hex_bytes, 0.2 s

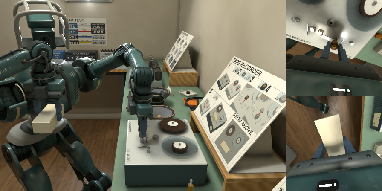R -299 331 672, 0 100 0, 100 0 3, 51. L 1 418 733, 0 100 0, 20 0 -98, 24. Base. Camera 561, 0 35 93, 100 -1 0

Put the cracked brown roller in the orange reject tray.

8008008008008008009F98207E471580080183BFF4800800800
